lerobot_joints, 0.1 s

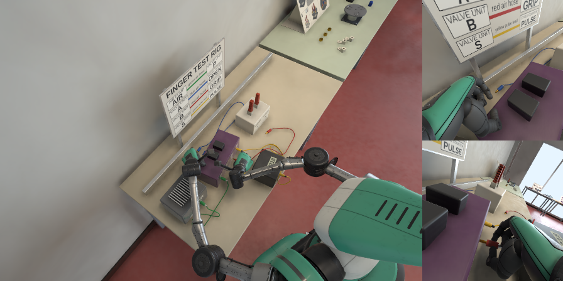R joints 87 -4 -94 65 31 -109 136, 603 16 38, 36 -12 -92, 38 -89 26, 1, tips 15 35 105, 19 57 109, 6 45 63, -10 43 56, -22 42 51. L joints 70 39 -47 78 -117 61 -145, 688 178 104, 2 -42 -91, -100 -1 -1, 12, tips 17 -28 106, 17 -66 108, 7 -44 74, -10 -40 66, -21 -39 60. Torso joints 194. Base. Camera 149 412 1185, 47 -26 -85, -54 -84 -5
{"right_j1.pos": 87.2, "right_j2.pos": -4.2, "right_j3.pos": -93.6, "right_j4.pos": 64.9, "right_j5.pos": 31.1, "right_j6.pos": -109.4, "right_j7.pos": 135.9, "right_grip.pos": 1, "right_thumb_x.pos": 15.5, "right_thumb_y.pos": 34.9, "right_thumb_z.pos": 105.4, "right_index_x.pos": 18.5, "right_index_y.pos": 56.9, "right_index_z.pos": 108.7, "right_middle_x.pos": 6.2, "right_middle_y.pos": 45.5, "right_middle_z.pos": 63.0, "right_ring_x.pos": -10.0, "right_ring_y.pos": 43.2, "right_ring_z.pos": 55.5, "right_little_x.pos": -21.9, "right_little_y.pos": 41.6, "right_little_z.pos": 50.9, "left_j1.pos": 69.8, "left_j2.pos": 38.9, "left_j3.pos": -46.6, "left_j4.pos": 77.9, "left_j5.pos": -117.2, "left_j6.pos": 61.2, "left_j7.pos": -145.4, "left_grip.pos": 12, "left_thumb_x.pos": 17.0, "left_thumb_y.pos": -28.1, "left_thumb_z.pos": 105.9, "left_index_x.pos": 17.3, "left_index_y.pos": -65.7, "left_index_z.pos": 108.2, "left_middle_x.pos": 6.6, "left_middle_y.pos": -43.7, "left_middle_z.pos": 74.3, "left_ring_x.pos": -9.8, "left_ring_y.pos": -40.3, "left_ring_z.pos": 66.1, "left_little_x.pos": -21.5, "left_little_y.pos": -39.0, "left_little_z.pos": 59.6, "t1.pos": 194.3, "forward.pos": 0.0, "left.pos": 0.0, "turn_left.pos": 0.0}

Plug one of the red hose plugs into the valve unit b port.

{"right_j1.pos": 87.2, "right_j2.pos": -4.3, "right_j3.pos": -93.6, "right_j4.pos": 64.5, "right_j5.pos": 31.0, "right_j6.pos": -109.0, "right_j7.pos": 135.7, "right_grip.pos": 0, "right_thumb_x.pos": 18.5, "right_thumb_y.pos": 42.4, "right_thumb_z.pos": 102.9, "right_index_x.pos": 20.5, "right_index_y.pos": 47.9, "right_index_z.pos": 104.3, "right_middle_x.pos": 6.2, "right_middle_y.pos": 45.5, "right_middle_z.pos": 62.0, "right_ring_x.pos": -10.2, "right_ring_y.pos": 43.0, "right_ring_z.pos": 56.0, "right_little_x.pos": -21.4, "right_little_y.pos": 41.4, "right_little_z.pos": 51.5, "left_j1.pos": 69.8, "left_j2.pos": 38.9, "left_j3.pos": -46.6, "left_j4.pos": 77.9, "left_j5.pos": -117.2, "left_j6.pos": 61.3, "left_j7.pos": -145.4, "left_grip.pos": 12, "left_thumb_x.pos": 16.8, "left_thumb_y.pos": -27.5, "left_thumb_z.pos": 106.3, "left_index_x.pos": 16.8, "left_index_y.pos": -66.1, "left_index_z.pos": 108.1, "left_middle_x.pos": 6.6, "left_middle_y.pos": -43.8, "left_middle_z.pos": 73.5, "left_ring_x.pos": -9.9, "left_ring_y.pos": -40.5, "left_ring_z.pos": 65.5, "left_little_x.pos": -21.0, "left_little_y.pos": -39.1, "left_little_z.pos": 58.8, "t1.pos": 194.3, "forward.pos": 0.0, "left.pos": 0.0, "turn_left.pos": 0.0}
